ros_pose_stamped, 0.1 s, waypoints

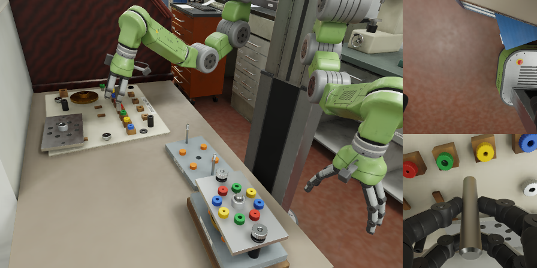R 581 -235 111, 31 -15 -94, 43 90 -1, 9, tips 19 -12 146, 18 13 146, -18 5 143, -18 -5 143. L 358 467 73, 0 0 -100, 0 -100 0, 126, tips 18 74 147, 18 -74 147, -18 -74 147, -18 74 147. Base. Camera 914 590 520, -57 -63 -53, -77 64 7
right_pose: {position: {x: 0.5810, y: -0.2348, z: 0.1106}, orientation: {x: 0.214, y: 0.961, z: -0.041, w: 0.172}}
right_gripper: {position: 0.0091}
right_thumb: {thumb_x: 0.0188, thumb_y: -0.0118, thumb_z: 0.1458}
right_index: {index_x: 0.0184, index_y: 0.0133, index_z: 0.1460}
right_middle: {middle_x: -0.0184, middle_y: 0.0055, middle_z: 0.1427}
right_ring: {ring_x: -0.0184, ring_y: -0.0046, ring_z: 0.1427}
left_pose: {position: {x: 0.3579, y: 0.4668, z: 0.0727}, orientation: {x: 1.000, y: 0.000, z: -0.001, w: 0.000}}
left_gripper: {position: 0.1261}
left_thumb: {thumb_x: 0.0184, thumb_y: 0.0740, thumb_z: 0.1466}
left_index: {index_x: 0.0184, index_y: -0.0741, index_z: 0.1465}
left_middle: {middle_x: -0.0184, middle_y: -0.0741, middle_z: 0.1465}
left_ring: {ring_x: -0.0184, ring_y: 0.0741, ring_z: 0.1465}
base: {forward: 0.0000, left: 0.0000, turn_left: 0.000}

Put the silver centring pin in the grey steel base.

right_pose: {position: {x: 0.5616, y: -0.1798, z: 0.1106}, orientation: {x: 0.225, y: 0.959, z: -0.040, w: 0.169}}
right_gripper: {position: 0.0000}
right_thumb: {thumb_x: 0.0188, thumb_y: 0.0090, thumb_z: 0.1346}
right_index: {index_x: 0.0194, index_y: -0.0177, index_z: 0.1280}
right_middle: {middle_x: -0.0184, middle_y: -0.0156, middle_z: 0.1306}
right_ring: {ring_x: -0.0184, ring_y: 0.0162, ring_z: 0.1305}
left_pose: {position: {x: 0.3579, y: 0.4665, z: 0.0729}, orientation: {x: 1.000, y: 0.000, z: -0.001, w: 0.001}}
base: {forward: -0.0001, left: -0.0001, turn_left: 0.000}
